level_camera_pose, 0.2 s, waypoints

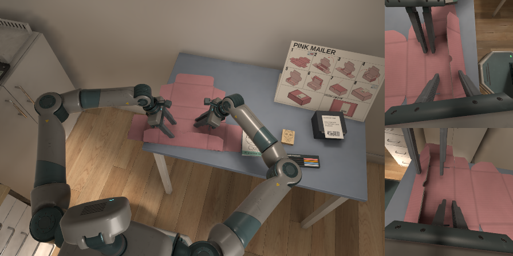R -8 1187 732, -56 81 16, 26 -1 97, 19. L -123 1164 685, 37 93 -6, -11 -2 -99, 61. Base. Camera 1207, -2 86 51, 100 3 0
R498797433444581516526499597019 L469791421537593494489498401061 B500500500

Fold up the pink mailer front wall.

R497800432444582514525500597020 L469795423537593496490500401060
